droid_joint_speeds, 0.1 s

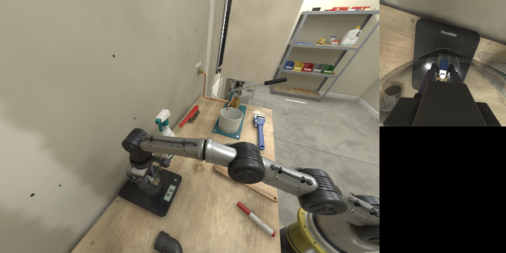R joints -56 66 -2 32 0 81 0, 369 539 51, 3 5 -100, 83 -56 0, 33. Camera 79 470 555, 71 -26 -65, -35 -94 0

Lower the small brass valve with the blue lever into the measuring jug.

[0.00, -0.01, 0.06, 0.07, 0.00, -0.12, 0.00, 1.00]
